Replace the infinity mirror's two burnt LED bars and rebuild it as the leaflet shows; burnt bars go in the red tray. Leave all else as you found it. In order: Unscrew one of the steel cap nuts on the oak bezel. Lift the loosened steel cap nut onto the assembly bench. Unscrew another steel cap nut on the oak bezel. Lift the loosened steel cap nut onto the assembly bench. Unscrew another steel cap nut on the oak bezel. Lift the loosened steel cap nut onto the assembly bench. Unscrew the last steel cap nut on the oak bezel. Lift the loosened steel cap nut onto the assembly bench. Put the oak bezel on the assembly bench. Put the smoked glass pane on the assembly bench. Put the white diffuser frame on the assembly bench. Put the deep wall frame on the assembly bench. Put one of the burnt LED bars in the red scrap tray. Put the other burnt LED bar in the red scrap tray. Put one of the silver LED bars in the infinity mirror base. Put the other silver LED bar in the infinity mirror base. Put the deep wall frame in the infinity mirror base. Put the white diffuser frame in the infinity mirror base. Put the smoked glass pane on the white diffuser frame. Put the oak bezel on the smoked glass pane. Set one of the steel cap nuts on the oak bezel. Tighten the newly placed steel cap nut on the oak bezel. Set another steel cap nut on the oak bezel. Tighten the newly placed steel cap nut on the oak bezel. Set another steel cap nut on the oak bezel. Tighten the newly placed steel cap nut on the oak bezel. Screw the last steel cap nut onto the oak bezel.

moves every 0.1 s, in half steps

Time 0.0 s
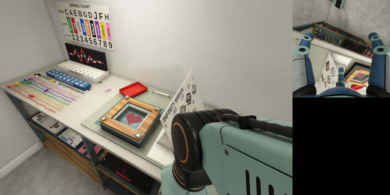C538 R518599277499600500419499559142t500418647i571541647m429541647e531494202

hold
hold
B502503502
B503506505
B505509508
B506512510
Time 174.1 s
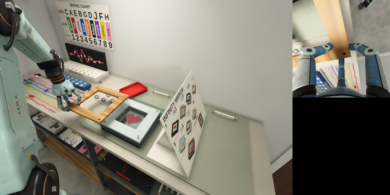C538 R401621388508600500404507472042t500469646i524514645m476515645e421508324

R405532524501500498500
R411544520501500498500
R428562512501500496500
R444574506
R466574502
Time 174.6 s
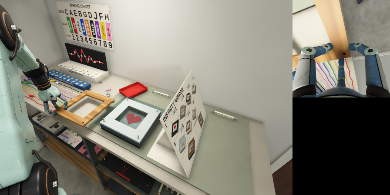C538 R379635392510600499404509472042t500469646i524515645m476514645e408520335

R487562500
R498546499
R501530498
R501514498
hold
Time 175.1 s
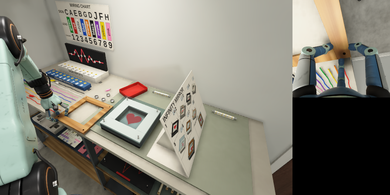C538 R377646393509600500404508473042t500469646i524514645m476514645e405526339

hold
R502502501498502499500t500519493i478487490m522486489
Rt500499500i499500500m501500500
R500502500501502498500t500498500i501501500m498501500
R500502500t500497500i502502500m497502501
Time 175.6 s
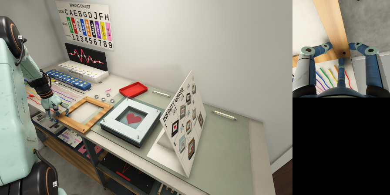C538 R377646393508600499404508474046t500466646i526515646m476515644e405526339

Rt500492500i509506500m490506501
Rt500491500i511506501m487507502
Ri508505501m485508502
Rt500499500m485507502
R500498500i501500500m486507502
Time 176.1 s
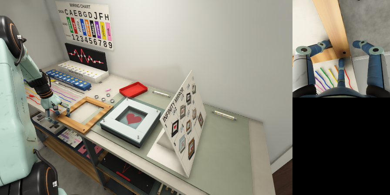C538 R377646393509600500404508474066t500457646i536521647m467519645e405525339

R499482502m488506502
R499464502m492505502
R500444500m502499500
R500430500m507497500
R500424500m507496499
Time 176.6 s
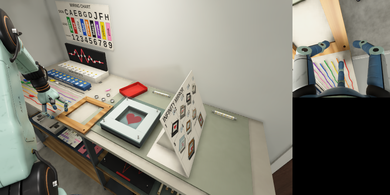C538 R377634393509600500404508474072t500458646i537521646m459524647e408520335

R500432500
R499446502m502499500
R499466502
hold
R500496500
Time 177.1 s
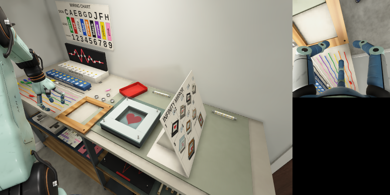C538 R377622393509600499404508474069t500458646i537521646m463521647e410515330

hold
hold
B499499500
B498496500
R500500500 B495491500
B491486500
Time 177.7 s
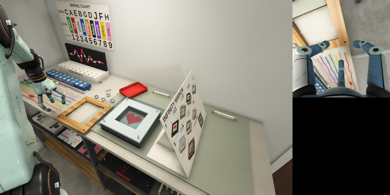C538 R379622392509600499404508474069t500458646i537521646m463521647e412515329

B488481500
B486476500
B483473499
B481470499
B480467500
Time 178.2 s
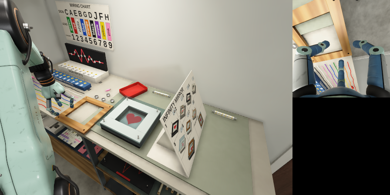C538 R394622384509600499404508474069t500458646i537521646m463521647e425515322

B479464500
B478464499
B477463499
B478464500
B478465500
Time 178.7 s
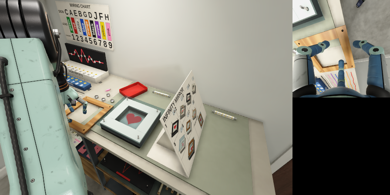C538 R415622373509600499404508474069t500458646i537521646m463521647e446515311

B479467499
B481469499
B483472500
B486476500
B489481500
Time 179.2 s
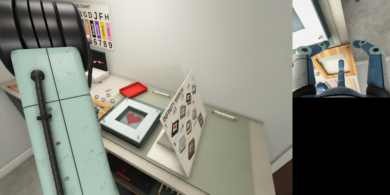C538 R431622364509600499404508474069t500458646i537521646m463521647e463515303

B491486500
B494491500
hold
hold
hold
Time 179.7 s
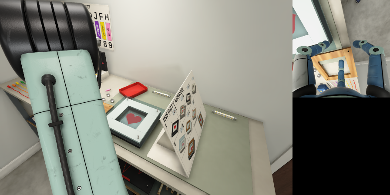C538 R434622363509600499404508474069t500458646i537521646m463521647e467515300

hold
hold
hold
hold
R494506484503522509500t500503500i497499500m503498500
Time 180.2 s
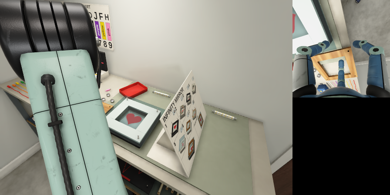C538 R434622363508600499403508476068t500458646i537521646m463521647e467515300

R489512467507544519500t500512500i490494500m510494500
R486514463507560525500i490494500m511494500
R484514468507568527500t500512500i490494500m511494500
R484512477506574529500t500511500i489494500m511494500
R483510480504576528500t500511500i490494500m511494500
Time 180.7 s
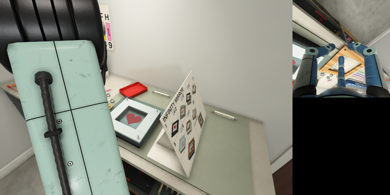C538 R429626355486599508408484537034t500476646i522513647m478513647e472509294

R486506485502574528500t500503499i495497498m506497498
R486506490500574527500t500515494i481489490m520488490
R490504493500574529500t500504499i494497498m506496498
R493502496500574527500t500514494i483491491m517490490
R495502496498574529500t500495503i506504505m492504505
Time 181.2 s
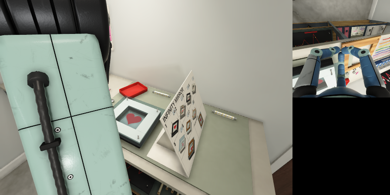C538 R426627353472593524461466586000t500490642i507503641m494503641e475506289

R497502497498574529500t500503499i496498499m504498499
R500502500498574529500t500493504i508505505m491506505
R502502499500574529500
R506502500500574529500
R510502501500574529500
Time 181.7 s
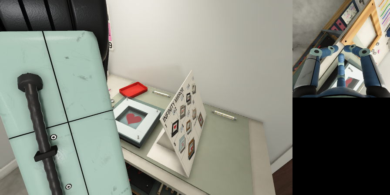C538 R427628353471585543535467588018t500483646i515508646m485509646e475504286

R514502502499574531500
R516502501501572532500
R521504498504572530500
R524506497504574530500
R528504498505574531500
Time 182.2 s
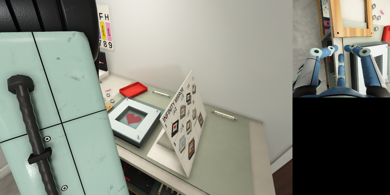C538 R434628354483577561590486542019t500482646i515508646m485509646e473504285

R530504496509572532500
R534504491514570531500
R536502490516572532500
R537500488520570531500
R540500485524570530500
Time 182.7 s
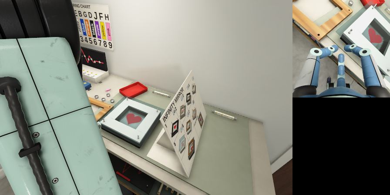C538 R444628352507566575596515477019t500482646i515509646m485509646e466506286

R542496479529570529500
R545496476534566527500
R552502472536560519500
R555510470532552512500
R545520488520534504500
